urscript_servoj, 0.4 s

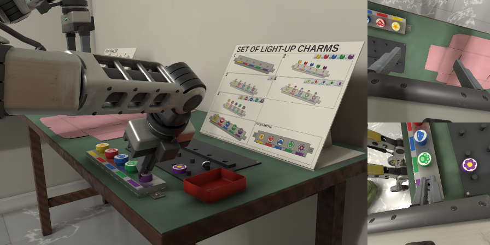R joints 76 79 -85 97 -54 72 -81, 400 -307 828, 0 64 -77, 100 0 0, 7. L joints 119 24 -92 94 -63 97 -109, 403 61 1021, 0 0 -100, 0 100 0, 110. Torso joints 294. Base. Camera 123 -877 1051, 53 82 -22, 84 -55 -3
servoj([1.3280, 1.3799, -1.4856, 1.6931, -0.9356, 1.2608, -1.4197]) # right
rq_move(239) # right
servoj([2.0762, 0.4196, -1.6102, 1.6433, -1.0964, 1.7009, -1.8961]) # left
rq_move(0) # left
set_torso([0.294])
set_base([0.000, 0.000, 0.0000])

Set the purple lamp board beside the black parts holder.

servoj([1.3841, 1.2238, -1.5455, 1.4834, -0.9150, 1.2867, -1.4685]) # right
rq_move(241) # right
servoj([2.0762, 0.4201, -1.6102, 1.6462, -1.0968, 1.6998, -1.8941]) # left
